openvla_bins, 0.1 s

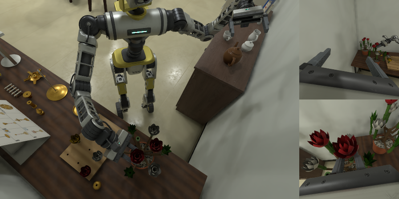R -52 233 589, 70 61 36, -43 77 -47, 29. L 417 -287 614, -16 90 -41, -94 -2 34, 110. Base. Camera 918, 8 -49 -87

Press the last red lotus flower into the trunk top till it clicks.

121 122 125 128 128 128 68 128 128 128 128 128 128 255 128 128 128
